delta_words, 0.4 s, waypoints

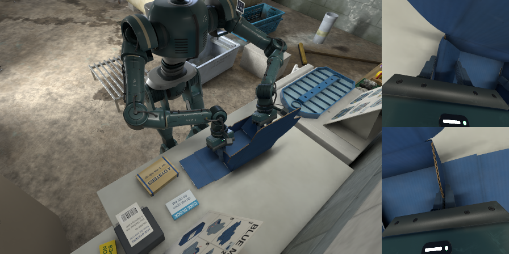R 170 780 485, 21 92 -34, -84 -1 -54, 3. L 367 748 588, 18 90 -41, -83 -8 -55, 46. Base. Camera 802, 3 77 64, 100 -4 0

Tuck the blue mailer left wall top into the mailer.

R down 6 away 1 tipnear 1 ccw 1 close 3 L right 10 down 11 away 8 tipaway 4 tipright 6 close 37
